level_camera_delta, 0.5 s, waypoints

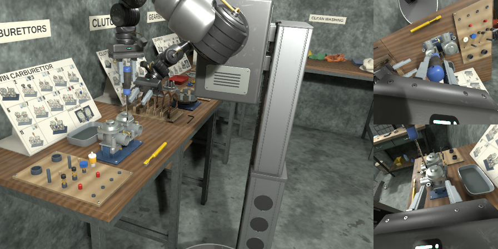R -173 420 1186, -33 42 -84, -93 0 37, 48. L -190 293 1051, 2 100 -3, -83 0 -56, 33. Base. Camera 1428, 3 40 92, 100 -6 0

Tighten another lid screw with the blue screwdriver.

R500500500 L496503500500636500467 B500500500
